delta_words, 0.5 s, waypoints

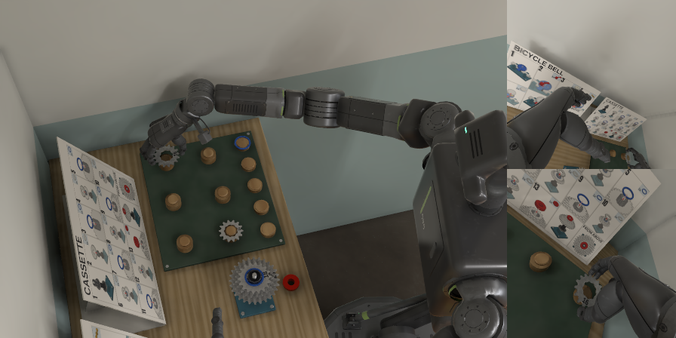R -206 1644 1049, -2 100 0, -95 -2 -31, 64, tips 15 7 124, 23 86 125, 6 86 125, -10 41 63, -22 39 57. L -93 1288 443, -35 34 87, 79 -39 47, 96, tips 15 12 123, 21 -106 124, 4 -106 125, -13 -107 122, -28 -104 102. Base. Camera 1703, 1 85 52, 100 -1 0

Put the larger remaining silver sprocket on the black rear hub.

R right 103 up 68 near 167 tipaway 0 close 15t500503500i500498500m500498500r500500500l500500500 L right 0 tipaway 0 B500500500
